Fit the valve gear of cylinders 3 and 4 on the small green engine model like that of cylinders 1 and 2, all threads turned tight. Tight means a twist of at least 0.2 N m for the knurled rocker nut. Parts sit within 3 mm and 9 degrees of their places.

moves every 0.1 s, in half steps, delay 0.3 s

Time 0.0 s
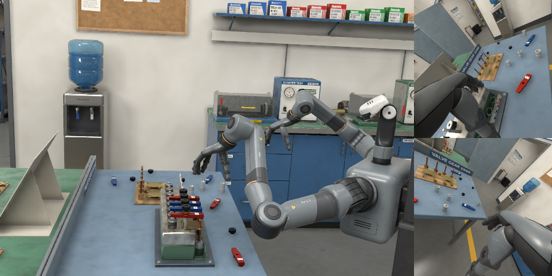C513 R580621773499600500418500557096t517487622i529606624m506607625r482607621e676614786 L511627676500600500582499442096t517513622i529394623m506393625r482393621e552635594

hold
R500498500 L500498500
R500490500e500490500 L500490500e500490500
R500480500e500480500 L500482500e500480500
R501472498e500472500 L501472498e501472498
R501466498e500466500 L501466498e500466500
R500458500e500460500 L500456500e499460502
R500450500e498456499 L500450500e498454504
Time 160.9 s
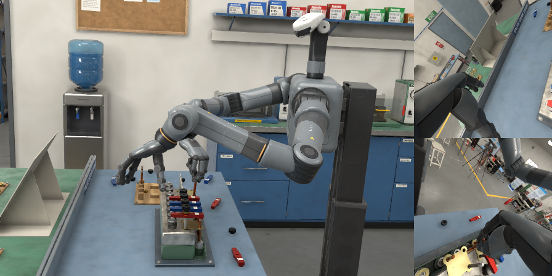C513 R496623650494600495564500423000t517540623i524555625m506552623r486542556e526574745 L460606579493599484592500462096t517513622i529394623m506393625r482393621e569585578

hold
R501500503502500496500
R500502504502500492500
R498504504502500492500
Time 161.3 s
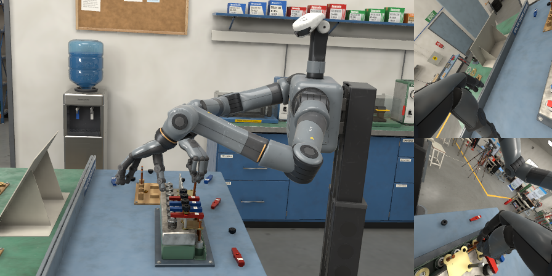C513 R496623650494600495564500423000t517540623i524555625m506552623r486543557e526574745 L460606579493599484592500462096t517513622i529394623m506393625r482393621e569585578

R499504502504500493500
hold
R500500500
hold
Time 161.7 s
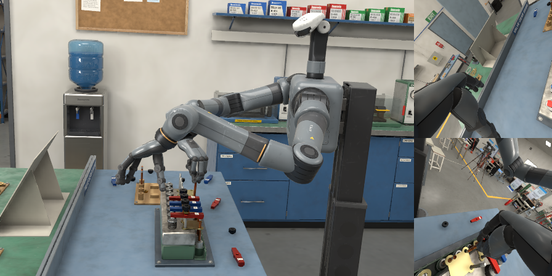C513 R496624651498600496564498423000t517540623i524555625m506552623r486543557e526574744 L460606579493599484592500462096t517513622i529394623m506393625r482393621e569585578

hold
hold
R499500497500500496500
R497504496499500493500
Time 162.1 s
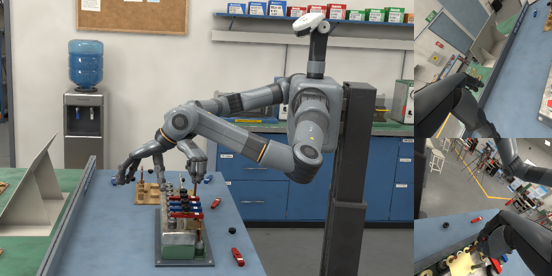C513 R496624651500600497564498423000t517540623i524555625m506552623r486543557e526574743 L460606579493599484592500462096t517513622i529394623m506393625r482393621e569585578

R499508497
R501514498
R500518500
R501524503
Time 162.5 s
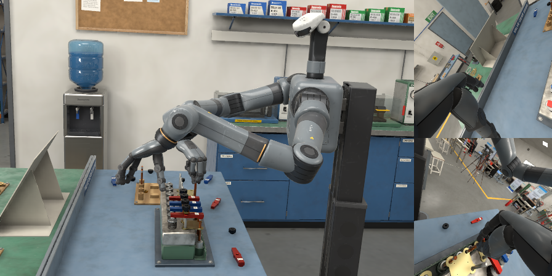C513 R496624650503600497563496423000t517540623i524555625m506552623r486543557e526574741 L460606579493599484592500462096t517513622i529394623m506393625r482393621e569585578

R501532503
R501540503
R501540503
R502536501
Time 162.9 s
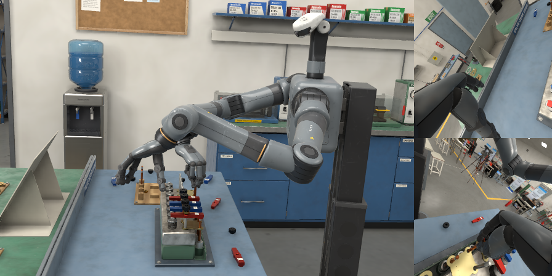C513 R496628650503600497563495423000t517540623i524555625m506552623r486543557e527576740 L460606579493599484592500462096t517513622i529394623m506393625r482393621e569585578

R502526501
R501516503
R499508502
hold
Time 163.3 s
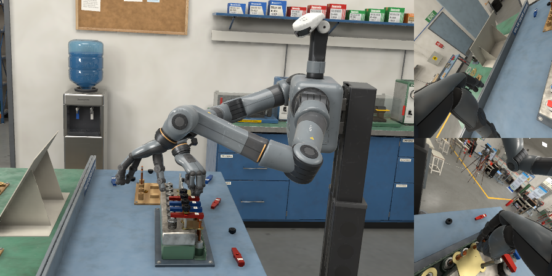C513 R496637650503600497564495423000t517540623i524555625m506552623r486543557e529579739 L460606579493599484592500462096t517513622i529394623m506393625r482393621e569585578

hold
Rt500504499m500499500
Rt500501500i500499500
Rt500499500i500501500m500501500
Rt500499500i500502500m500502500
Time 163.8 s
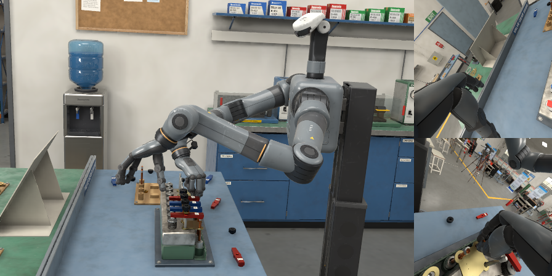C513 R496639650503600497563495423000t517540623i524555625m506552623r486543557e529580738 L460606579493599484592500462096t517513622i529394623m506393625r482393621e569585578

Rt500498500i500502500m500503500
Rt500497500i500503500m500503500
Rt500494500i501506500m500507501r500499501
Rt500493500i501509499m500511501r500499505
Rt500494500i501506500m500508501r500499505
Rm500505501r500499506
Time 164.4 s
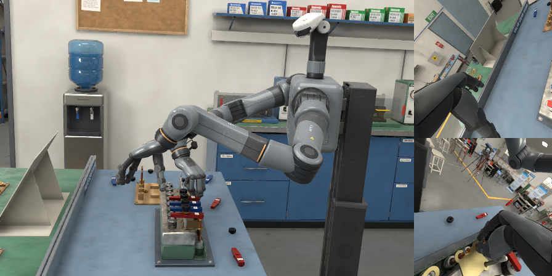C513 R496639651503600497563495423004t517536623i524558625m506555623r486542557e529580739 L460606579493599484592500462096t517513622i529394623m506393625r482393621e569585578

R504498497t500498500m500505501r500499505
R508490497m500504501e495492506
R513480500m500505501
R515462501m500504502r500500501
